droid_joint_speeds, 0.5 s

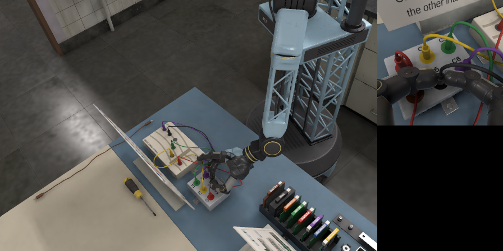R joints -55 58 -3 104 79 -44 68, 658 463 54, 78 -14 -62, -19 -98 -1, 5, tips 0 -15 156, 30 96 176, 0 14 159, -30 95 176. Torso joints 577. Base. Camera 816 1086 1157, -12 -63 -77, -93 34 -13

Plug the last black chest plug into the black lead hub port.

[0.00, -0.04, 0.00, 0.02, 0.01, 0.00, -0.02, 1.00, 0.000, 0.000, 0.000, 0.000, 0.000, 0.000, 0.000, 0.000, 0.000, 0.000, 0.000, 0.000, 0.001, 0.000, 0.000, 0.000]
